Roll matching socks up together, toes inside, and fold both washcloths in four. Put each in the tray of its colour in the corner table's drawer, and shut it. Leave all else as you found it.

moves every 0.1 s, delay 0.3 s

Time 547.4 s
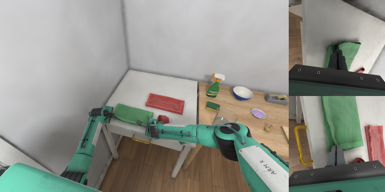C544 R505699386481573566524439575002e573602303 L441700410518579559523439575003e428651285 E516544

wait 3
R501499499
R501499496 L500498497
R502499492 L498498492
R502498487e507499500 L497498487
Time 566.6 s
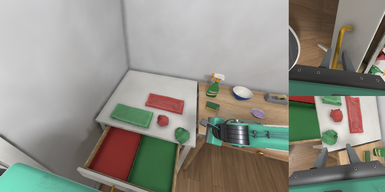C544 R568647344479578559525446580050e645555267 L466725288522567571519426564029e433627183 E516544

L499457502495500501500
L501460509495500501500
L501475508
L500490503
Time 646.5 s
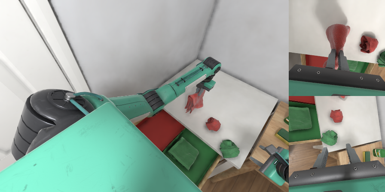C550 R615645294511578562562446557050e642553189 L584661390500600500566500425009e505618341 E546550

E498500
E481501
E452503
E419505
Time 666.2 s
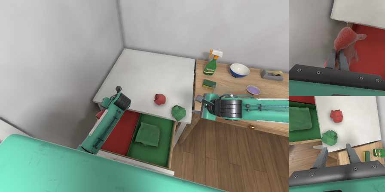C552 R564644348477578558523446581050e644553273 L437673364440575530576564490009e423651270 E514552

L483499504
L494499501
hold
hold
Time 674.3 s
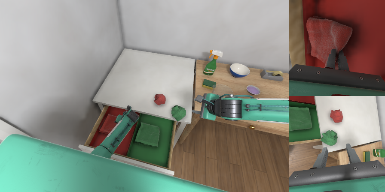C552 R564644348477578558523446581050e643553273 L451727360448584514581554477009e440652274 E514552

L516501495
L508500497
L502500499
hold
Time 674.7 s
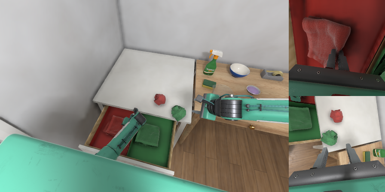C552 R564644348477578558523446581050e643553273 L462729357449585514581553477009e446651274 E514552

hold
hold
hold
L499499500500500500517
hold
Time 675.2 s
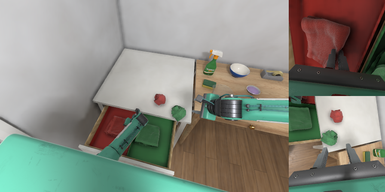C552 R564644348477578558523446581050e643553273 L464729357449585514581553477009e447651274 E514552

hold
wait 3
L501499499500500499500
L503498498500500498500
L505496498499500496500
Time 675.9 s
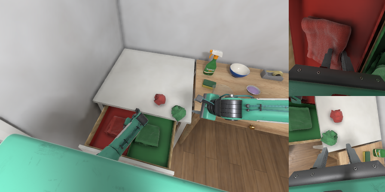C552 R564644348477578558523446581050e643553273 L464729357449585514581553477026e447651274 E514552

L507494498499500495500
L510491497498500493500
L513488495498500491500
L513484495498500491500
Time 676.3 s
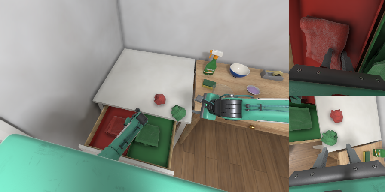C552 R564644348477578558523446581050e643553273 L466728357452587514583550476026e447651273 E514552

L511479496497500491500
L506474498497500491500
L500473499497500491500
L495474500498499491500
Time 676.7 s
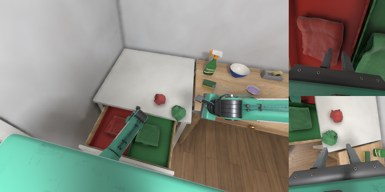C552 R564644348477578558523446581050e643553273 L471723355463592511589539475026e447652270 E514552

L492474502498499491500
L490475502498500492500
L489475502498500492500
L488477502497500492500
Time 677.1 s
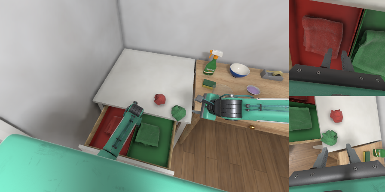C552 R564644348477578558523446581050e643553273 L471712355476597507593525474026e445653267 E514552

L488481503497500491500
L488485503498500490500
L488487502498500490500
L488488502497500492500
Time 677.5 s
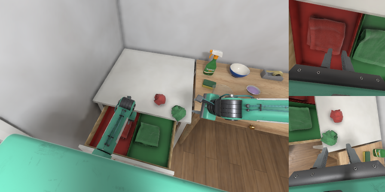C552 R564644348477578558523446581050e643553273 L467701356488599503595513473026e442653267 E514552

L490489502498500493500
L492492501499500494500
L494495500499500496500
L496496500499500497500
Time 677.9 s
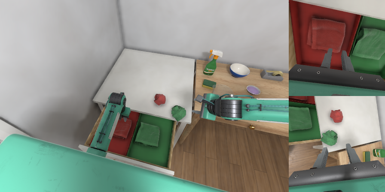C552 R564644348477578558523446581050e644553273 L463696358501600500596499473026e439653268 E514552

hold
hold
hold
L502497501500498500540
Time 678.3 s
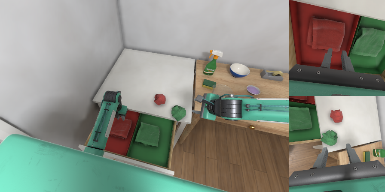C552 R564644348477578558523446581050e643553273 L461694358507600498596493473026e438653269 E514552

L506494503500495500540
L511490505500492500540
L514487506500489500540
L518484508500486500540
L521482509500484500520
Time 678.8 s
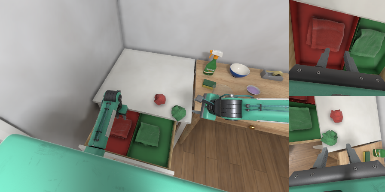C552 R564644348477578558523446581050e644553273 L462693359507600498597492476051e440653270 E514552

L523480510500483500500
L523481510500483500500
L523482511500483500500
L524484512500483500500
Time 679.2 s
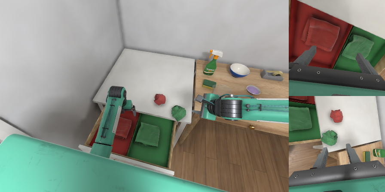C552 R564644348477578558523446581050e643553273 L469687362508600500600492496110e448651273 E514552

L525488513501483500500e515493516
L526493515501483500500e509493518
L525496516500483500500e505492520
L527497517500483499500e503491522
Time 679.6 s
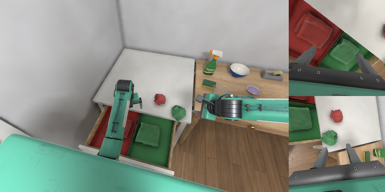C552 R564644348477578558523446581050e643553273 L480680367507600501597493521110e460648277 E514552

L526498517500483500500e504491522
L527499517500483500500e507490522
L528498517501483499500e510489521
L527498517501483499500e514487519
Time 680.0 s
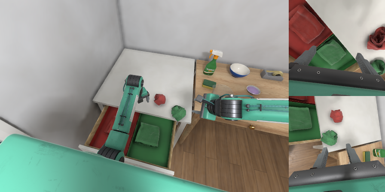C552 R564644348477578558523446581050e643553273 L491678374506600503589493545110e463645285 E514552

L527498517500483499500e512485521
L527498517500483500500e513484522
L527498517501483500500e518482520
L528498517501483499500e517481520
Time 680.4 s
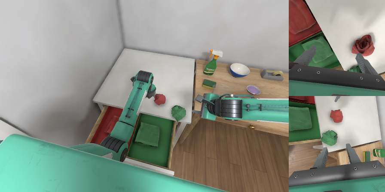C552 R564644348477578558523446581050e643552273 L504678381505600505575493566110e467641293 E514552

L527500518501483499500e513479524
L526503517500484500500e515477524
L522508515500487500500e515477520
L517513513501492499500
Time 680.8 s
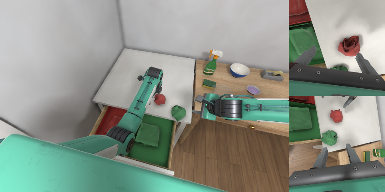C552 R564644348477578558523446581050e643552273 L516678389504600507555492583110e474634301 E514552

L510514509501496499500
L505511505
L501505502
L500501500
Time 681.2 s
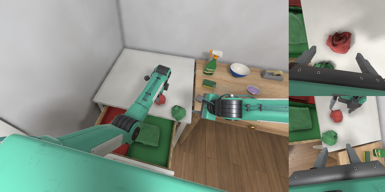C552 R564644348477578558523446581050e643552273 L526681395503600507539492592110e479625309 E514552

hold
L499499499500499500500
hold
L498499499500500500500
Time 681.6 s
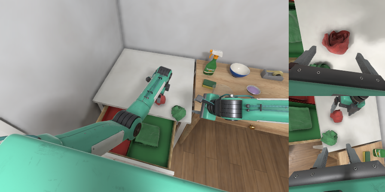C552 R564644348477578558523446581050e643552273 L528685397503600508538492592110e481622311 E514552

hold
L498502499
L498505499
L498509499
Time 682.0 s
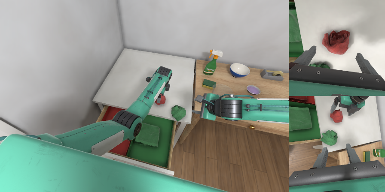C552 R564644348477578558523446581050e643552273 L528685397503600508537492593110e481622311 E514552

L498513500
L498517500
L498519500
L499517500
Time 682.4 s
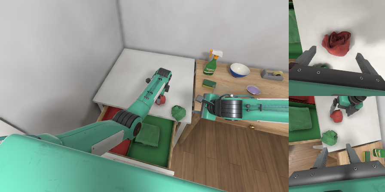C552 R564644348477578558523446581050e643552273 L528688397503600508537492593110e481622312 E514552

L499514500
L498511499
L498507499501500499500
hold
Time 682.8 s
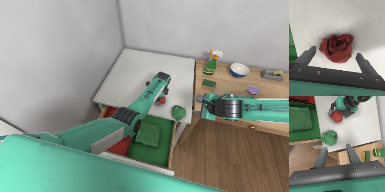C552 R564644348477578558523446581050e643552273 L527696398503600508537492593110e481620314 E514552

hold
L499499499
hold
hold
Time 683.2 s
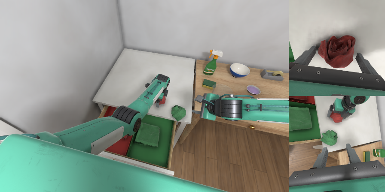C552 R564644348477578558523446581050e643552273 L527699398503600508537491592110e481619315 E514552

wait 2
L498498498
L498497498
hold
L498498499
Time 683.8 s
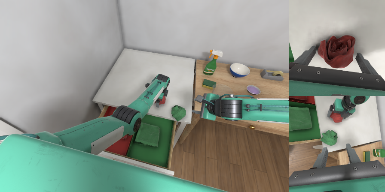C552 R564644348477578558523446581050e643552273 L527699398503600508537491592110e481619315 E514552

hold
hold
L499499499500500500497
L499499499500500500496
L499498499500500500497
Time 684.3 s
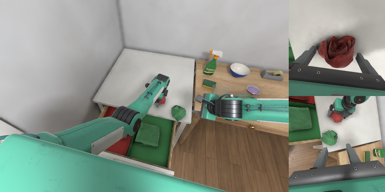C552 R564644348477578558523446581050e643552273 L527699398503600508537491592110e480620315 E514552

hold
L498498498500500500497
hold
L499499498500500500497
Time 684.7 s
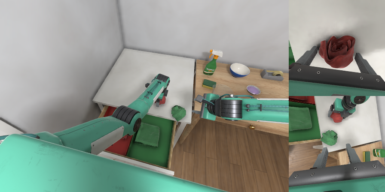C552 R564644348477578558523446581050e643552273 L527699398503600508537491592104e481619315 E514552

L499499499
L499498499500500500497
hold
L498499499500500500497
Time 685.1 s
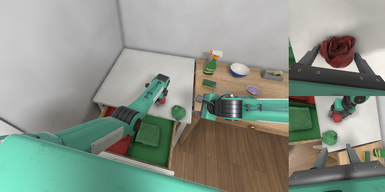C552 R564644348477578558523446581050e643552273 L527699398503600508537491592098e481620315 E514552

hold
L499498499500500500497
L499498498
L499498498500500499497
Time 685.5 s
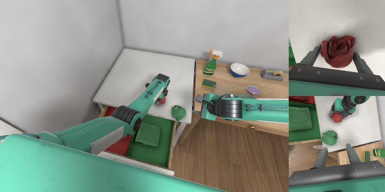C552 R564644348477578558523446581050e643552273 L527699398503600508537492592092e481619315 E514552

hold
L498499499501500500497
hold
L499499499500500500497
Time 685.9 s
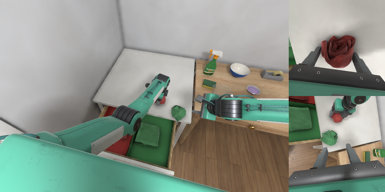C552 R564644348477578558523446581050e643552273 L527699398503600508537492593086e481619315 E514552

L499498499
L499498499500500500497
hold
L498498498500500500497
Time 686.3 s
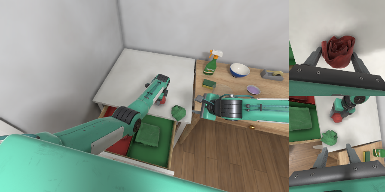C552 R564644348477578558523446581050e643552273 L527699398503600508537491592080e481620315 E514552

hold
L498499499500500500497
hold
L499499499500500500497
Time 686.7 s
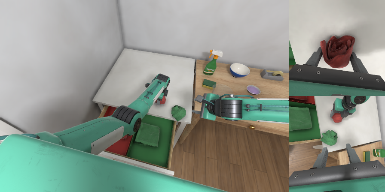C552 R564644348477578558523446581050e643552273 L527699398503600508537491592074e481619315 E514552

hold
L499498498500500499497
hold
L498499499500500500497
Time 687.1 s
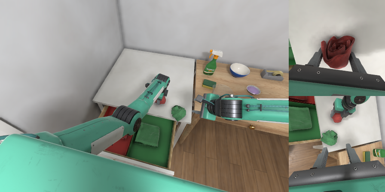C552 R564644348477578558523446581050e643552273 L527699398503600508537492592068e481619315 E514552

hold
L499498499500500500497
hold
L499499498500500500497
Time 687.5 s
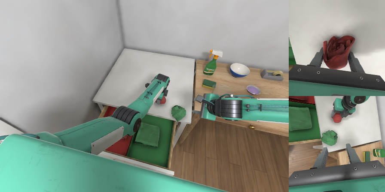C552 R564644348477578558523446581050e643552273 L527699398503600508537491593062e481619315 E514552

hold
L499498499500500500497
hold
L498498498500500500497
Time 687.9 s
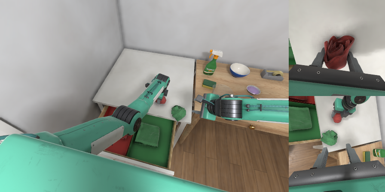C552 R564644348477578558523446581050e643552273 L527699398503600508537492593056e481619315 E514552

L498499498
L498499499501500500497
hold
L499499498500500500497
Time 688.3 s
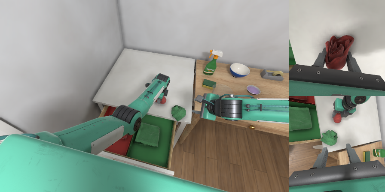C552 R564644348477578558523446581050e643552273 L527699398503600508537492593050e481619315 E514552

hold
L499499499500500499497
hold
L498498499500500500497
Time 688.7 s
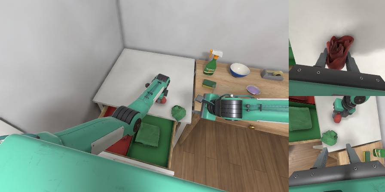C552 R564644348477578558523446581050e643552273 L527699398503600508537491592044e481619315 E514552

hold
L499498498500500500497
L499499498
L498499499500500500497
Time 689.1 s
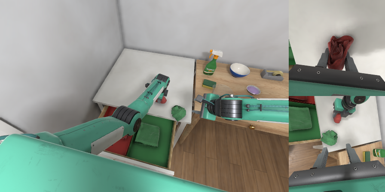C552 R564644348477578558523446581050e643552273 L527699398503600508537491592038e481619315 E514552

L498499499
L498499499500500500497
L499499498
L499498498500500500497
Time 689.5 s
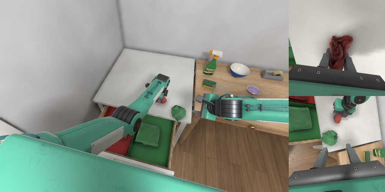C552 R564644348477578558523446581050e643552273 L527699398503600508537491592033e481619315 E514552

hold
L499499499500500500497
hold
L498498499500500499497
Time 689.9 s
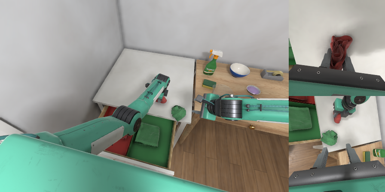C552 R564644348477578558523446581050e643552273 L527699398503600508537492592027e481619315 E514552

hold
L498499498500500500497
hold
L499499499500500500497
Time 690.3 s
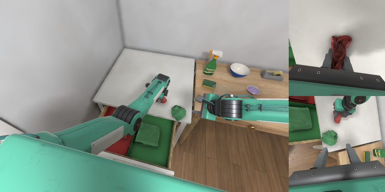C552 R564644348477578558523446581050e643552273 L527699398503600508537491592023e481619315 E514552

hold
hold
hold
hold
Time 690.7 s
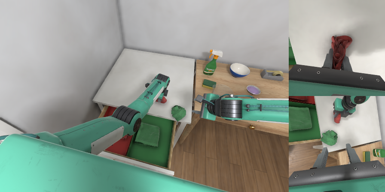C552 R564644348477578558523446581050e643552273 L527699398503600508537492592019e481619315 E514552

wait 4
L499494498
L499487498
L499481498
L498476498501501500500
L496470496501502500500
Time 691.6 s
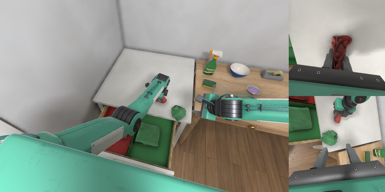C552 R564644348477578558523446581050e643552273 L527698397503600508537492593019e480620315 E514552

L493468492500504500500
L485476483500508500500
L478487476500511501500
L475496472499513501500
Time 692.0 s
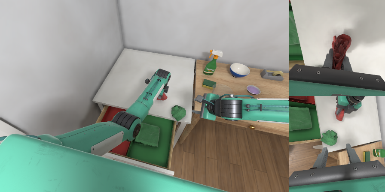C552 R564644348476578558523446581050e643552273 L526687397503600509539491592019e480623311 E514552

L475500472499514501500
L475502472499514501500
L475502471499514501500e475519480
L474502471499514501500
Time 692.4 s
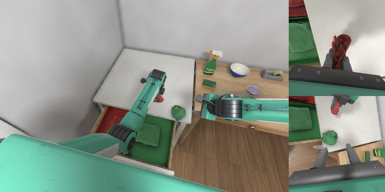C552 R564644348476578558523446581050e643552273 L518682387504600508554491584019e474633301 E514552

L474503471499514501500
L475502472499514501500
L475502472499514501500
L474503472500514501500
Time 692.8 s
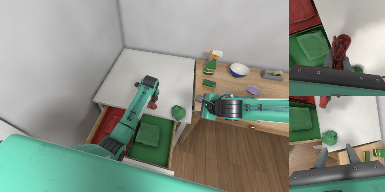C552 R564644348477578558523446581050e643552273 L507683375504600506570493571019e464642292 E514552

L474504473500514500500
L472506474499514501500
L473507478499514501500
L483505486499509501500
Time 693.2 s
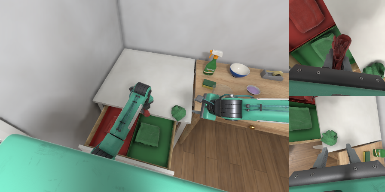C552 R564644348476578558523446581050e643553273 L496684364504600506583494555019e453648282 E514552

hold
hold
hold
hold
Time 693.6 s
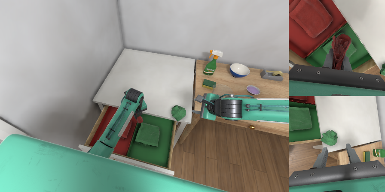C552 R564644348477578558523446581050e644553273 L488687357503600504591496541019e442651275 E514552

hold
L499500500
hold
L499500500
hold
